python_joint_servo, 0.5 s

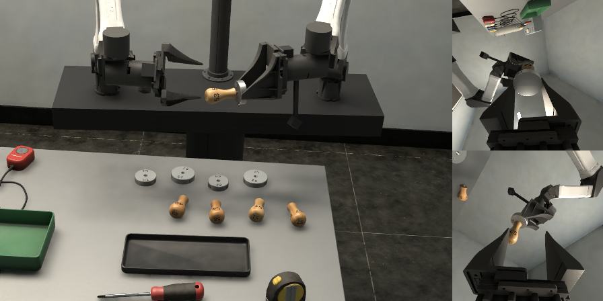R joints 10 7 133 -52 15 55, 366 -71 254, 9 100 1, -61 4 79, 72. L joints 21 0 135 -45 36 -8, 400 29 247, 27 -96 0, 95 26 14, 52. Camera 1859 -113 1035, -84 7 -54, 4 100 5
right.servo_j([0.171, 0.117, 2.314, -0.911, 0.259, 0.958])
right.gripper.move(0.072)
left.servo_j([0.359, -0.001, 2.364, -0.788, 0.629, -0.142])
left.gripper.move(0.052)

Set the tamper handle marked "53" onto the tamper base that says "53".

right.servo_j([0.199, -0.036, 2.362, -0.826, 0.227, 0.239])
left.servo_j([0.330, 0.047, 2.342, -0.828, 0.568, 0.236])
left.gripper.move(0.048)
